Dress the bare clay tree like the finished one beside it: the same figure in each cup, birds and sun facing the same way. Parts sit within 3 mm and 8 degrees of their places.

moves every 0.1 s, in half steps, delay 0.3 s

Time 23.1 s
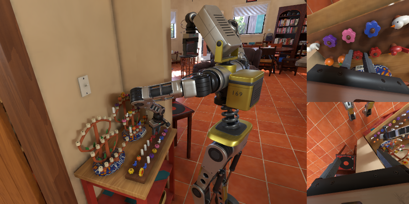C522 R561535536500600500428500430110e629498553 L496668505484597520423500437027e479571442

L500494500
L500474500
L496450498
L476438481e490456463
L454440461e491452439
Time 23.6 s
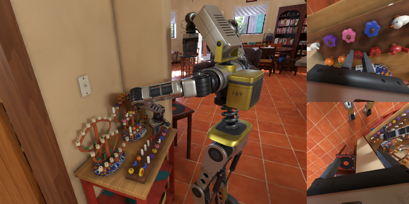C522 R561535536500600500428500430110e629498553 L496666505484597520423500437026e479570441

L436450443e496468409
L427462434e503480396
L423470427
L424474423
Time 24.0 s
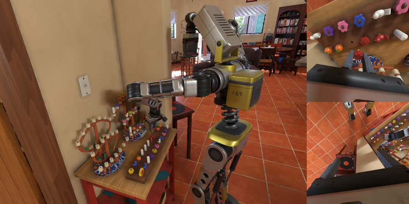C522 R561535536500600500428500430110e629498553 L487653497484597520423500437026e477562428

L426478422
L428480420
L428480420
L428482418
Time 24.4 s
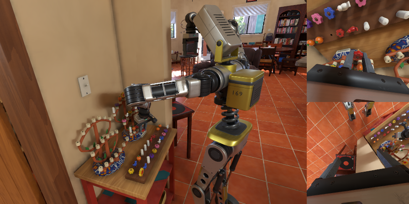C522 R561535536500600500428500430110e629498553 L471647481484597520423500437026e481559407

L431484416
L433486414
L435488413
L437490411
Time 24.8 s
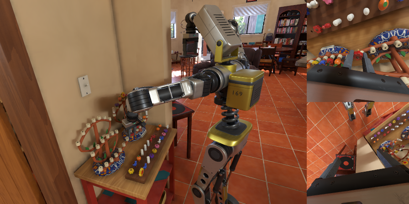C522 R561535536500600500428500430110e629498553 L455643463484597520423500437026e488558392

L441494409500502502500
L445500412
L456508421
L467516436
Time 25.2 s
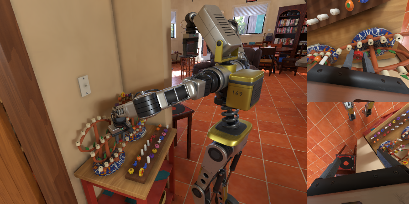C522 R561535536500600500428500430110e629498553 L442641444484597520422500437026e494559383

L482524460
L494526483
L498518496
hold
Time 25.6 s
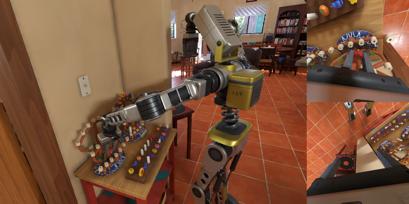C522 R561535536500600500428500430110e629498553 L435644430484596521422500437026e496559381

hold
L500498502
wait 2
L500512500
L502524500
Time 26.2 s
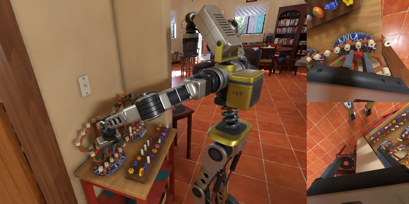C522 R561535536500600500428500430110e629498553 L435647430483596520422500437026e496559382

L502526500
L500520500
L500510500
hold
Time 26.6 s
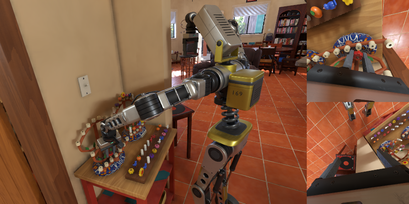C522 R561535536500600500428500430110e629498553 L435650430483597520422500437026e494560383

hold
hold
L500508500
L500516500
L500514500
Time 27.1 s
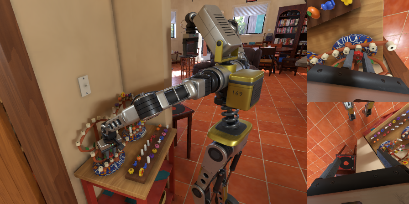C522 R561535536500600500428500430110e629498553 L435652430483596520422500437026e494560384

L500506500500500500510
L500500500500500500505
L500500500
hold
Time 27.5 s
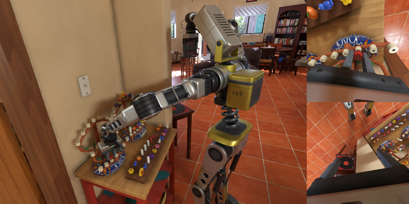C522 R561535536500600500428500430110e629498553 L435654430483596520422500437037e493560385

L500496500
L500476500
L506454503
L537454514
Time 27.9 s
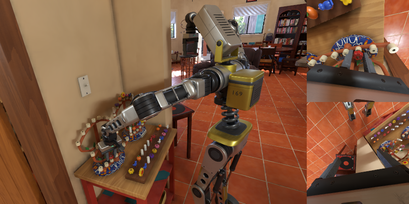C522 R561535536500600500428500430110e629498553 L435654430483596520422500437031e493560385

L572468524
L593484532
L599496535e533504471
L601504535
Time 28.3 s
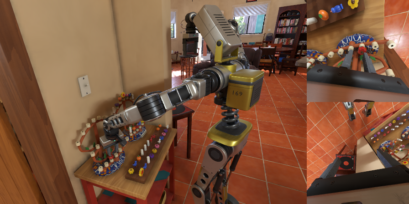C522 R561535536500600500428500430110e629498553 L442645432483596520422500437031e499559378

L601506535
L603508535500498498500
L603510535
L601512535
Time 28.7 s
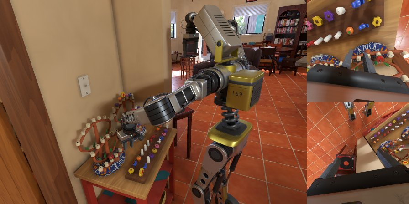C522 R561535536500600500428500430110e629498553 L464645440483596520422499437031e505559373

L597514535
L585518533
L569522530
L542530521
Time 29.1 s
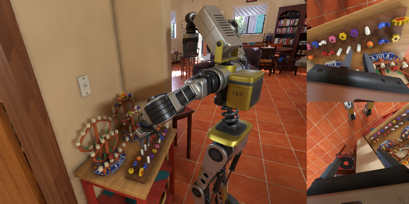C522 R561535536500600500428500430110e629498553 L486648447483597520423500437031e503559374

L517532514
L503520506
L502506502
hold
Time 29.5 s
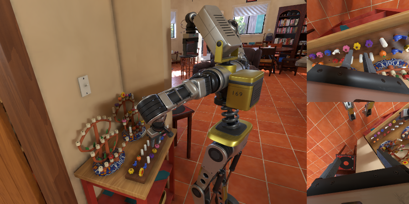C522 R561535536500600500428500430110e629498553 L495653452483597520423500436031e496561381

L500500500
L498506502
L493530507
L491554511500498500500
L491556511
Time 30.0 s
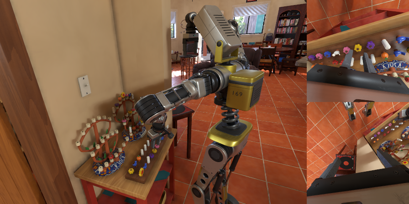C522 R561535536500600500428500430110e629498553 L496655453483597520423500436031e495561382

L493544509
L495528506
L498518504
L498508502
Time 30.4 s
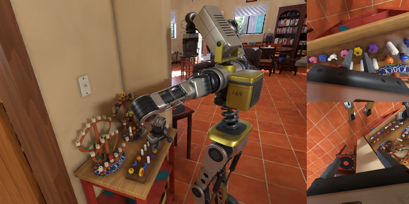C522 R561535536500600500428500430110e629498553 L494664455483597520423500436031e489565391

L500504500
hold
L500500500
L500500500500500500491
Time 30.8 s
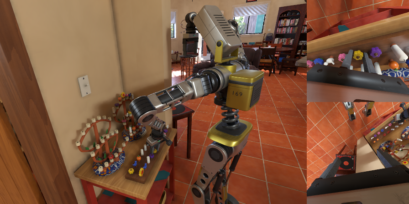C522 R561535536500600500428500430110e629498553 L493668455483597520423500436031e488567393

hold
hold
hold
L500496500
